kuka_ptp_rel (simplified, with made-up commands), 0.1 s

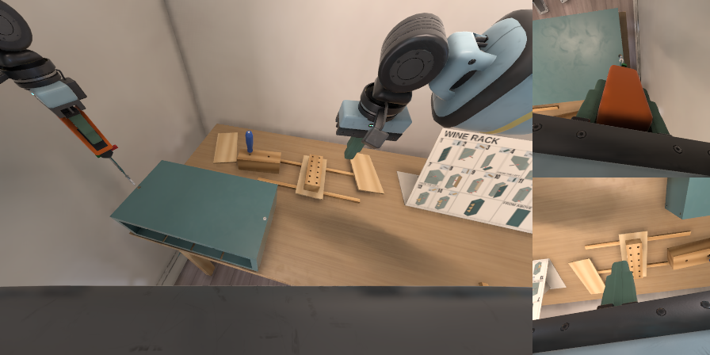R joints 118 45 -84 113 92 -97 78, 465 -196 337, 17 -3 -99, 17 99 0, 0. L joints 120 60 -85 84 94 -105 -11, 513 432 354, 0 1 -100, 58 82 1, 42. Torso joints 464. Base. Head 0 50. Camera 153 0 618, 64 0 -77, 0 -100 0

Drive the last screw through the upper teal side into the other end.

L: PTP_REL {A1 -0.52, A2 0.16, A3 -0.05, A4 0.18, A5 -0.20, A6 0.52, A7 -0.03}
L: GRIP(31.8)
